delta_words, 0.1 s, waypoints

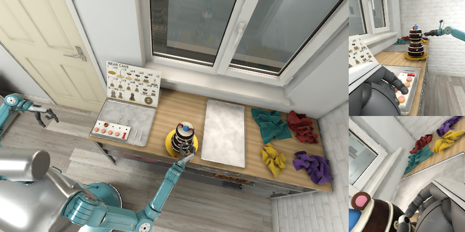R 147 1038 394, -9 14 99, 96 26 6, 5, tips 19 32 107, 18 59 107, 7 45 64. L -696 1043 508, 34 75 -57, -92 14 -36, 44, tips 15 -6 124, 15 -87 126, 6 -44 75. Base. Camera 1263, 6 87 49, 100 -7 0

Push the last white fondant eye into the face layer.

R left 1 down 2 away 7 close 4t500502499i500496498m500499500 L right 1 open 1t499501501i500500499m500500500 B500500500
